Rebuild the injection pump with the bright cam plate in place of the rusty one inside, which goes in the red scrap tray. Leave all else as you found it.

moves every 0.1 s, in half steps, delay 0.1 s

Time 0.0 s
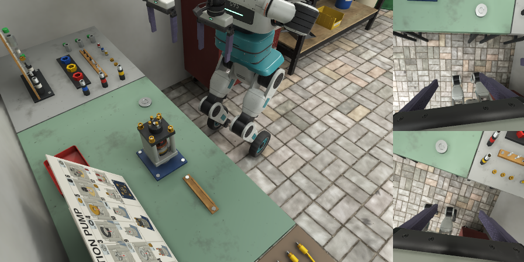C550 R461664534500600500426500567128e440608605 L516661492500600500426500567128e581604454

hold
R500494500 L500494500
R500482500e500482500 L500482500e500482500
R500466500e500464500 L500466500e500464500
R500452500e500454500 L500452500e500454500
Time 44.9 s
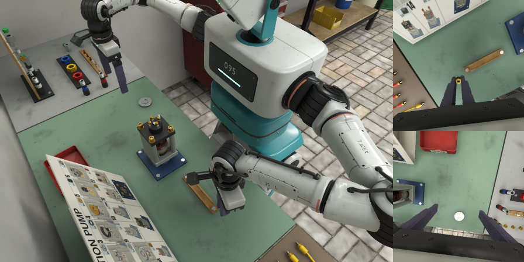C550 R424661449500600500439501580128e448609518 L519692335500600500472500596014e579604297

L503564492e490522497
L500538498e490510499
L500516500498500502500
hold
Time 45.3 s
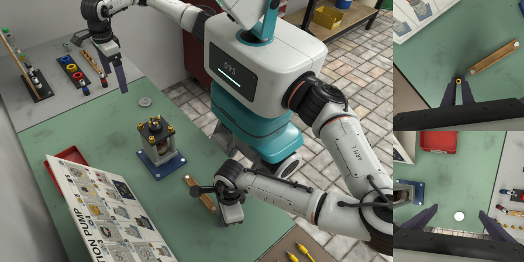C550 R424660449500600500439500580128e448609518 L520704334500600500478500598014e579609296

hold
hold
L500500500
hold
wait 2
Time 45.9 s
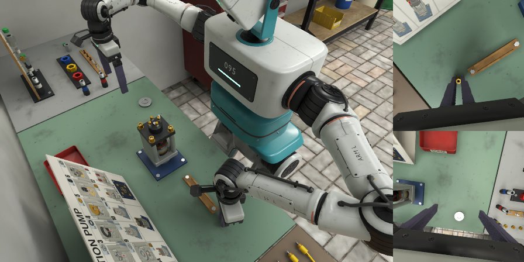C550 R424661449500600500439500580128e448609518 L520704334500600500478500598014e579609296

L500500500500500500510
hold
hold
hold
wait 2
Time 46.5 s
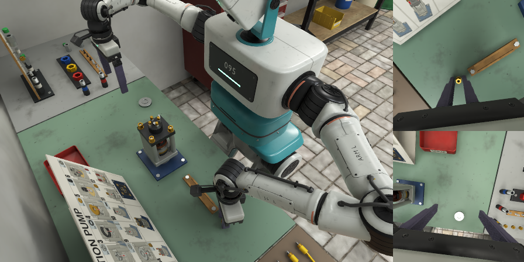C550 R424661449500600500439500580128e448609518 L520704334500600500478500598024e579609296

hold
L500482500500510500500
L498458502500524500500
L489436511500554500500
L477424519500584500500
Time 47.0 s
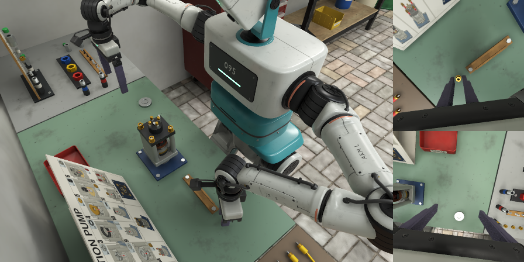C550 R424660449500600500439500580128e448609518 L519698334500600500492500600024e580608296

L466422530500602500500e464456509
L459426535500606498500e450454512
L452432540500606498500e440462514
L448438544500606500500e437468518
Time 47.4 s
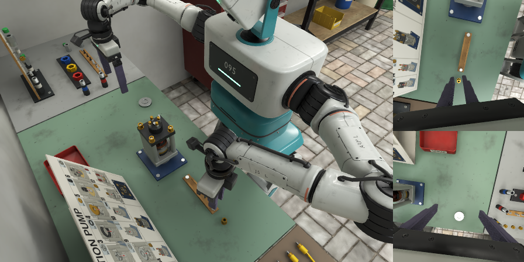C550 R424661449500600500439500580128e448608518 L512681341500600500562500578024e573599298

L445442547500606500500e433472521
L443444549500606500500e430478523
L443448551500606500500e430482527
L441452551502606500500e432486529
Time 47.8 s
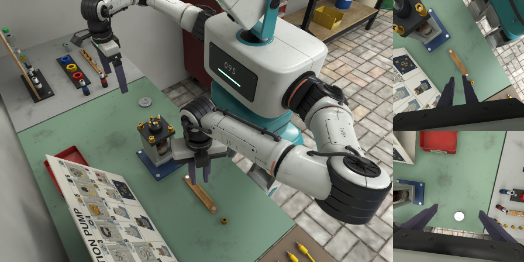C550 R424660449500600500439500580128e448609518 L500668351500600499600500510024e558593302

L439454553502606500500e429492533
L438456554500606502500e429494537
L438460554500606502500e430496543
L436464554500604500500e429502547
